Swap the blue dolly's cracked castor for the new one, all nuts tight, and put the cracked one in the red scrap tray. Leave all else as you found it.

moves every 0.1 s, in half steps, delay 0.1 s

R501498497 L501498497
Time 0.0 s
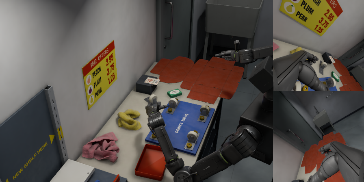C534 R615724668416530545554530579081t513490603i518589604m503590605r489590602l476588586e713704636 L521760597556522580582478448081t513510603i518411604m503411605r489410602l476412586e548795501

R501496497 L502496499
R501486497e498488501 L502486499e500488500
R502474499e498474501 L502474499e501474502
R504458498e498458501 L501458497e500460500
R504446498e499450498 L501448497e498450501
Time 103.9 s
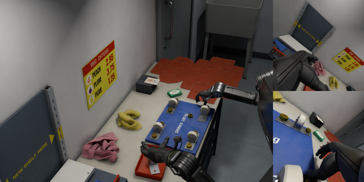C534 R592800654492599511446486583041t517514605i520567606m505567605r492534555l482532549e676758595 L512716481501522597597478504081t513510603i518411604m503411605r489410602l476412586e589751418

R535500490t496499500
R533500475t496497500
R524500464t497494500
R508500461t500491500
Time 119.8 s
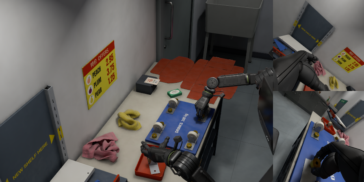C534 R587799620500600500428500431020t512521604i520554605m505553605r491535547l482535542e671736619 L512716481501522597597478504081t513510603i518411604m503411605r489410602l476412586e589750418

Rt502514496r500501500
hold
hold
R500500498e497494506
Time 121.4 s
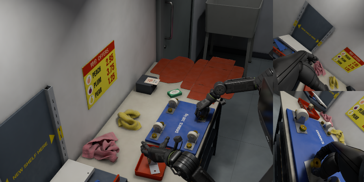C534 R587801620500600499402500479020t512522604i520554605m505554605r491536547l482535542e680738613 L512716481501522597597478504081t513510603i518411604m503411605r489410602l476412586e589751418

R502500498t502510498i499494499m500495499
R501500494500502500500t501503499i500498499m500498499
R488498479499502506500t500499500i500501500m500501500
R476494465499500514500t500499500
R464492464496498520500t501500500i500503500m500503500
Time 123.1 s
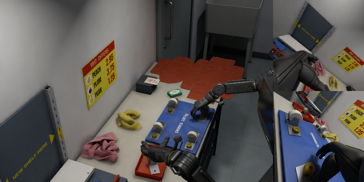C534 R583800620486599497403486479050t509505604i520568605m505567605r492533554l482533548e680741610 L512716481501522597597478504081t513510603i518411604m503411605r489410602l476412586e589751418

R500498464t505499500l500500501
R483500470t502505500
R470498479t501508500l501500501
R463498492t500509500
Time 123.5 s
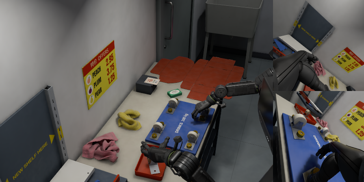C534 R581800615487599497403486480051t514504604i520568605m505567605r492534555l482533549e680742610 L512716481501522597597478504081t513510603i518411604m503411605r489410602l476412586e589751418

R461498506t498510500
R470500521t496510500
R484500533t494506500
R506500535t495503500
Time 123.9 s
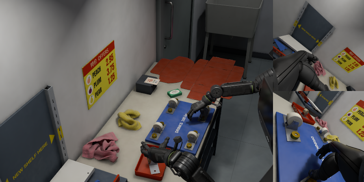C534 R575800618487599497403486480039t512516604i520568605m505567605r492534555l482533550e674743612 L512716481501522597597478504081t513510603i518411604m503411605r489410602l476412586e589751418

R523498529t498498500
R536498518t501496500
R542498506t502494500
R539500490t503492500
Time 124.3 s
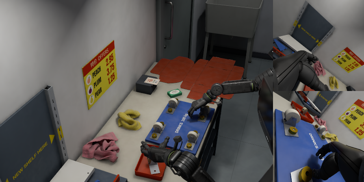C534 R580800622486599497403486479038t508517604i520568605m505567605r492534555l482533550e677741612 L512716481501522597597478504081t513510603i518411604m503411605r489410602l476412586e589751418

R533500477t505491501
R518500466t508492501
R502500462t509497501
R482500466t508501500
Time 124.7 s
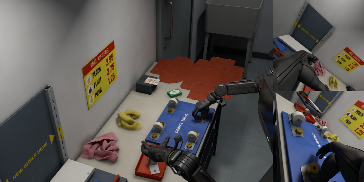C534 R584800618487599497403486479049t512506604i520568605m505567605r492534555l482533550e681741610 L513716481501522597597478504081t513510603i518411604m503411605r489410602l476412586e589751418

R468498476t505503500
R463498490t502505500
R463498504t499506500
R474498519t497507500
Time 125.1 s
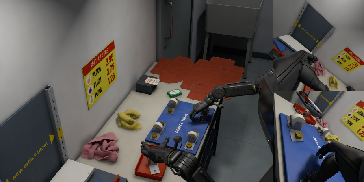C534 R578800615487599497403486480047t519508604i520568605m505567605r492534555l482533550e677743611 L512716481501522597597478504081t513510603i518411604m503411605r489410602l476412586e589751418

R485500531t495506500
R504500535t494503500
R519500532t494501500
R520500520t495498500
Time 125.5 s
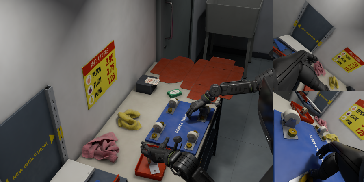C534 R577800621487599497403486480037t513518604i520568605m505567605r492534555l482533550e675742613 L512716481501522597597478504081t513510603i518411604m503411605r489410602l476412586e589751418

Rt497495500
Rt499494500
Rt500493500
Rt501494500
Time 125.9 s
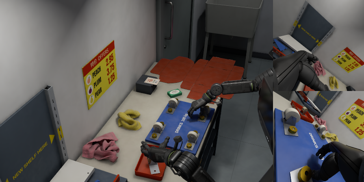C534 R578801622486599497403486480040t510514604i520568605m505567605r492534555l482533550e675742612 L512716481501522597597478504081t513510603i518411604m503411605r489410602l476412586e589751418

Rt501494501
Rt502495501
Rt503495501
R504498498t503496500
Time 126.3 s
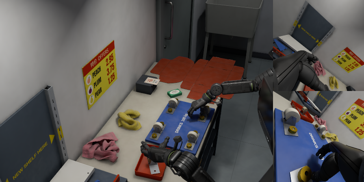C534 R578800622487599497403486479044t510511605i520568605m505567605r492534555l482533550e675742612 L512716481501522597597478504081t513510603i518411604m503411605r489410602l476412586e589751418

R514498498t504497500
R528498497
R537500490t505497500
R534500480
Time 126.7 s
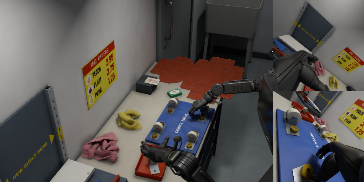C534 R582801622486599497403486479047t509508604i520568605m505567605r492534555l482533550e678741611 L512716482501523597597478504081t513510603i518411604m503411605r489410602l476412586e589751418

R522500468t507499500
R504498462t507502500
R486498466t505504500
R473498475t503505500
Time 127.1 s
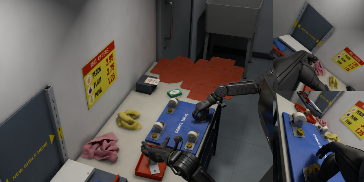C534 R583801616487599497403486480049t516506604i520568605m505567605r492534555l482533550e681742609 L512716481501522597597478504081t513510603i518411604m503411605r489410602l476412586e589751418

R465498488t501506500
R462498502t499506500
R470498517t497506500
R481498528t496505500
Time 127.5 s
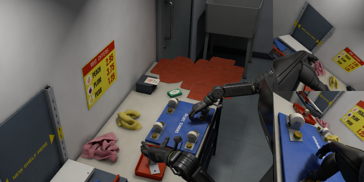C534 R576801616487599497403486480043t518512604i520568605m505567605r492534555l482533550e675744611 L512716481501522597597478504081t513510603i518411604m503411605r489410602l476412586e589751418

R496500536t495502500
R512500541t495500500
R528500535t497498500
R546498521t498496500
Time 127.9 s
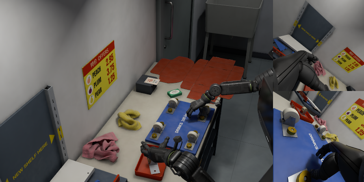C534 R578801623486599497403486480041t512514604i520568605m505567605r492534555l482533550e675742613 L512716481501522597597478504081t513510603i518411604m503411605r489410602l476412586e589751418

R551498497t500497500
R545498475
R527500457
R506500448
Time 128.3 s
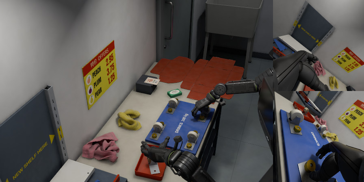C534 R585801619486599497403486480045t510510604i520568605m505567605r492534555l482533550e681741609 L512716481501522597597478504081t513510603i518411604m503411605r489410602l476412586e589751418

R483500456t503500500
R465500468t503502500
R455498487
R453498505t501504500
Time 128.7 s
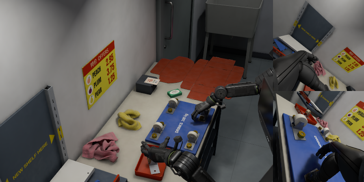C534 R580801614487599497403486480046t514509604i520568605m505567605r492534555l482533550e679743609 L512716481501522597597478504081t513510603i518411604m503411605r489410602l476412586e589751418

R463498522t499505500
R476500534
R498498540
R516498542t499499500
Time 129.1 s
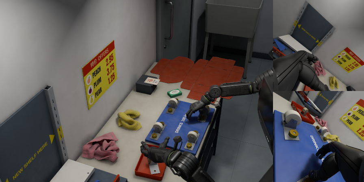C534 R575801619487599497403486480042t513513604i520568605m505567605r492534555l482533550e673744612 L512716481501522597597478504081t513510603i518411604m503411605r489410602l476412586e589751418

R535498534
R548498519
R553498498e540484486
R547500473t500499500
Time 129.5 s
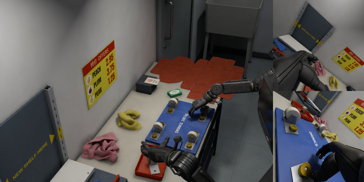C534 R582801623486599497403486480043t512512604i520568605m505567605r492534555l482533550e678742611 L512716481501522597597478504081t513510603i518411604m503411605r489410602l476412586e589751418

R527500457
R506500448
R481498456t502500500
R463498468
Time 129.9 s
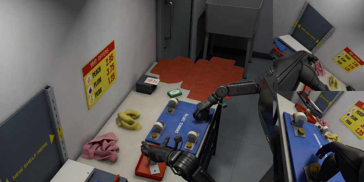C534 R583801615487599497403486480046t512508604i520568605m505567605r492534555l482533550e681741609 L512716481501522597597478504081t513510603i518411604m503411605r489410602l476412586e589750418

R455498487t502503500
R455498505
R463498522t499505500
R476498534t497503500
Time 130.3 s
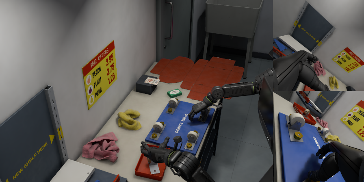C534 R576801615487599497403486480043t515512604i520568605m505567605r492534555l482533550e675743611 L512716481501522597597478504081t513510603i518411604m503411605r489410602l476412586e589750418

R487494529t497501500
R492486517t499499500
R495478506501500494500
R498472500503498488500
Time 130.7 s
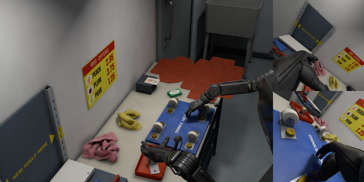C534 R574799619487599497403487480043t513512604i520568605m505567605r492534555l482533550e672742614 L512716481501522597597478504081t513510603i518411604m503411605r489410602l476412586e589750418

R518476498506490483500
R544488499506478479500
R566500499504466482500
R576510502503458490500
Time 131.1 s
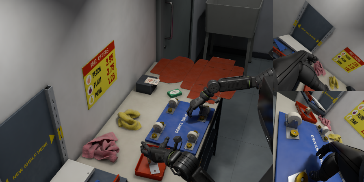C534 R580797619498600500405498469043t513512604i520568605m505567605r492534555l482533550e673737617 L512716481501522597597478504081t513510603i518411604m503411605r489410602l476412586e589750418

R560518500500454496500
R534522500500454500500
R510520499500454500500
R502516500500454500500
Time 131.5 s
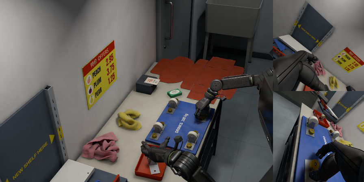C534 R587801620500600500417500444043t513512604i520568605m505567605r492534555l482533550e674735617 L512716481501522597597478504081t513510603i518411604m503411605r489410602l476412586e589750418

R500510500500466500500
R502504498500480500500
hold
hold
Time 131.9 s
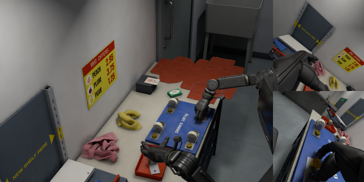C534 R587802620500600500427500432043t513512604i520568605m505567605r492534555l482533550e670736619 L512716481501522597597478504081t513510603i518411604m503411605r489410602l476412586e589750418

hold
R502498498500502500500t500501500i500499500m500499500
R502498498500504500500t500505500i500495500m500495500
R502498498500502500500
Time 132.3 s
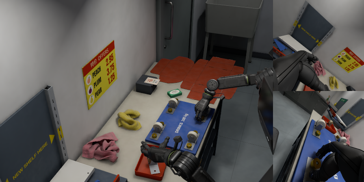C534 R587802620500600500426500432040t513513604i520566605m505566605r492534555l482533550e670736619 L512716481501522597597478504081t513510603i518411604m503411605r489410602l476412586e589750418

Rt500505500i500495500m500495500
R502498498500498500500t500504500i500495500m500495500
Rt500504500i500495500m500495500
Rt500504500i500495500m500495500
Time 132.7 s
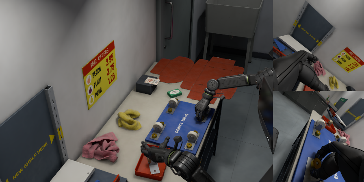C534 R587802620500600500427500432028t513519604i520559605m505559605r492534555l482533550e670736619 L512716481501522597597478504081t513510603i518411604m503411605r489410602l476412586e589750418

Rt500504500i500494500m500495500
Rt500504500i500494500m500495500
R502498500500506500500t500499500i500494500m500500499
R502500500500538500500t500509498i499496499m500495498r500500499
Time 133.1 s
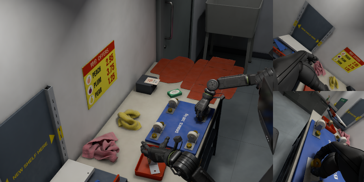C534 R587802620500600500425500434022t513521605i521554606m505557606r492534555l482533550e670736619 L512716481501522597597478504081t513510603i518411604m503411605r489410602l476412586e589750418

R502500500500576500500t502520494i498492497m500490496r500500497l500500498
R502500500502604500500t503527490i498488495m500486495
R502498498502606500500i498487495m499486494
R500498500502576502500t504524491r500500498l501500498
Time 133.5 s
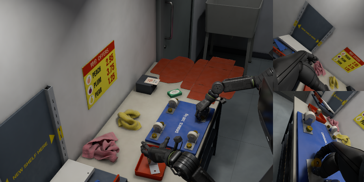C534 R587802620501600500403501478019t511524604i521553605m505557606r492534553l482533548e679737614 L512716481501522597597478504081t513510603i518411604m503411605r489410602l476412586e589750418

R500498500500540502500r500500498
Rt507524491r500500498l500500498
hold
R502498502t508524491r500500498l500500498
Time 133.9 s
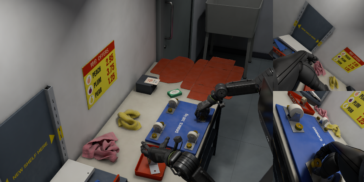C534 R587802619500600500400500495018t510524604i521553605m504556605r492534550l482533546e681740610 L512716481501522597597478504081t513510603i518411604m503411605r489410602l476412586e589750418

R502498502500506500500
R502498502500538500500
R502498502502566500500t509524491r500501498l500501499
R502498502502562500500
hold
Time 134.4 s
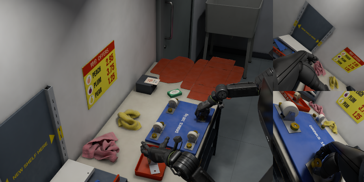C534 R587802619500600500402500522018t506524604i522553605m504556605r492535548l482534544e683748602 L512716481501522597597478504081t513510603i518411604m503411605r489410602l476412586e589750418

R502498504500514500500t514524490i496488495r500501499l500501499
R502498502
Rt516525490i496487495
Rt513519494i497490497m500490496
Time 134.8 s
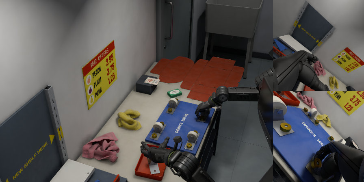C534 R587802620500600500404500527018t506524603i521553605m504556605r492535547l482535543e683749600 L512716481501522597597478504081t513510603i518411604m503411605r489410602l476412586e589750418

R502498502500502500500t504507499i499497499m500496499
R502498502500504500500t500499500i501500500m500501500
R502498500500502500500t500499500i500501500
R502496498t500499500i500502500m500502500
R502488498t500498500i500502500m500503500
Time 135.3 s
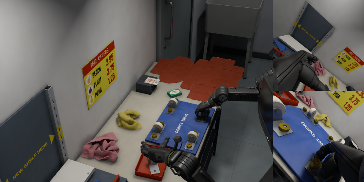C534 R587802620500600500404500528022t506522604i522556605m504557605r492535547l482535543e683750600 L512716481501522597597478504081t513510603i518411604m503411605r489410602l476412586e589750418

R502476498t502494500i500506500m500506500r500499501l500500501
R502456500t504489500i499511500m500510500l500498502
R502436498t505486501i499515500m500514500r500499505l501497503
R509418495502498504500t504484501i499517500m501516500r500499504l500499503
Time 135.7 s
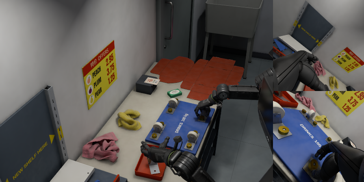C534 R587795620500600500404500528043t509512604i521567605m504568606r492534549l482533545e683748601 L512716481501522597597478504081t513510603i518411604m503411605r489410602l476412586e589750418

R517406492503498510500t503483500i499517500m501517500l500500503
R532404485506500521500t502483498i499515499m501516499r500500502l500500502
R544404481509500527500i500510499e566488443
R551412477511500531500i500506499m500505500r500500502l500500501e568506411
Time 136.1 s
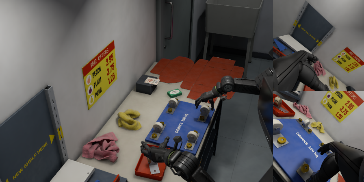C534 R592777618488599504405487528081t512491603i520588605m506589605r492534553l482533548e691744598 L512716481501522597597478504081t513510603i518411604m503411605r489410602l476412586e589750418

R551422477511500531500l500500501e558520394
R540442480507500527500t500499500r500500502l501500501e541522404
R530460485506500521500l501500502e526516426
R517478492e512508459
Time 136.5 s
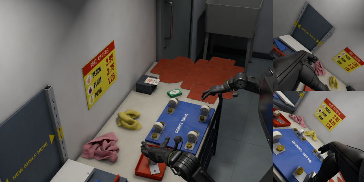C534 R598768615474596508408473527081t512489603i520590604m505589605r492534555l482533549e699747582 L512716481501522597597478504081t513510603i518411604m503411605r489410602l476412586e589751418

Rl500500501
hold
hold
hold
hold
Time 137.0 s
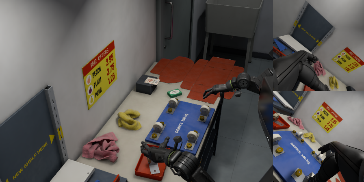C534 R599767614472596508408471526081t512489603i520590604m505589605r492534555l482533550e700747579 L512716481501522597597478504081t513510603i518411604m503411605r489410602l476412586e589751418

R502500500
hold
hold
R504500500
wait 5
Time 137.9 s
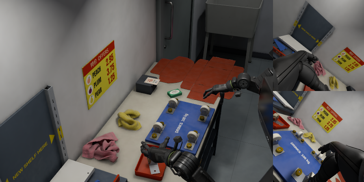C534 R599767615472596508408471526081t512489603i520590604m505589605r492534555l482533550e700747579 L512716481501522597597478504081t513510603i518411604m503411605r489410602l476412586e589751418

hold
hold
hold
hold
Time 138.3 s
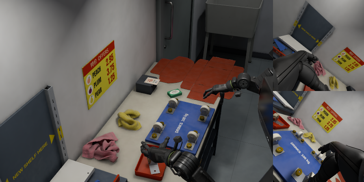C534 R599767615472596508408471526081t512489603i520590604m505589605r492534555l482533550e700747579 L512716481501522597597478504081t513510603i518411604m503411605r489410602l476412586e589751418

hold
hold
hold
hold
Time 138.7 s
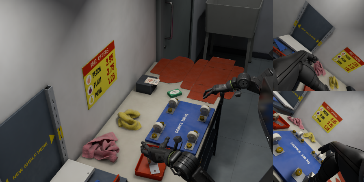C534 R599767615472596508408471526081t512489603i520590604m505589605r492534555l482533550e700747579 L512716481501522597597478504081t513510603i518411604m503411605r489410602l476412586e589751418

done
